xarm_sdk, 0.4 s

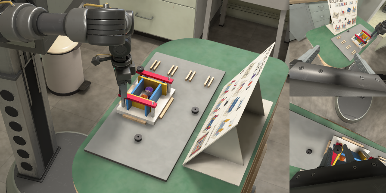R 393 -141 106, 0 0 -100, -46 89 0, 35. L 510 370 295, 43 -68 -59, -85 -53 0, 110. Base. Camera 821 -1314 1246, -21 70 -68, 96 28 -1
right.set_servo_cartesian([392.5, -141.4, 105.8, 180.0, 0.1, -152.4])
right.set_gripper_position(271)
left.set_servo_cartesian([510.4, 370.3, 294.7, -179.9, -53.9, -57.9])
left.set_gripper_position(850)
base.move(0.0, 0.0, 0.0)

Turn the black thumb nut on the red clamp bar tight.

right.set_servo_cartesian([392.1, -141.6, 106.0, 179.9, 0.1, -122.0])
left.set_servo_cartesian([510.4, 370.3, 294.6, -179.9, -53.9, -57.9])
base.move(0.1, 0.0, 0.0)
